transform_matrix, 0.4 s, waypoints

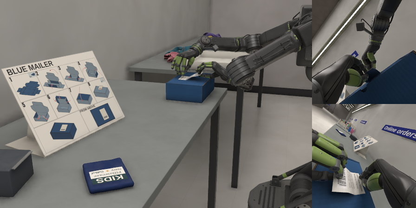R 617 35 107, 18 39 -90, 39 81 43, 0, tips 14 46 121, 22 51 126, 3 49 125, -13 51 122, -27 83 109. L 526 33 107, 93 7 -37, -37 4 -93, 0, tips 17 -43 123, 22 -55 121, 4 -54 120, -12 -71 122, -27 -73 109. Base. Camera 140 1640 466, 34 -89 -30, -93 -36 -1
right matrix: -0.903 0.389 0.180 0.617 0.429 0.815 0.390 0.035 0.005 0.429 -0.903 0.107; gripper: 0.000; thumb: 0.014 0.046 0.121; index: 0.022 0.051 0.126; middle: 0.003 0.049 0.125; ring: -0.013 0.051 0.122; little: -0.027 0.083 0.109
left matrix: 0.050 -0.373 0.926 0.526 -0.996 0.044 0.072 0.033 -0.067 -0.927 -0.370 0.107; gripper: 0.000; thumb: 0.017 -0.043 0.123; index: 0.022 -0.055 0.121; middle: 0.004 -0.054 0.120; ring: -0.012 -0.071 0.122; little: -0.027 -0.073 0.109
base: 0.000 0.000 0.000

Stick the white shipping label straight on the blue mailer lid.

right matrix: -0.906 0.384 0.177 0.619 0.423 0.817 0.392 0.032 0.006 0.430 -0.903 0.129; thumb: 0.014 0.042 0.122; index: 0.022 0.050 0.126; middle: 0.003 0.050 0.125; little: -0.027 0.084 0.109
left matrix: 0.026 -0.373 0.927 0.531 -0.997 0.052 0.049 0.032 -0.067 -0.926 -0.371 0.125; thumb: 0.017 -0.048 0.121; index: 0.021 -0.052 0.120; middle: 0.004 -0.053 0.119; little: -0.027 -0.072 0.109
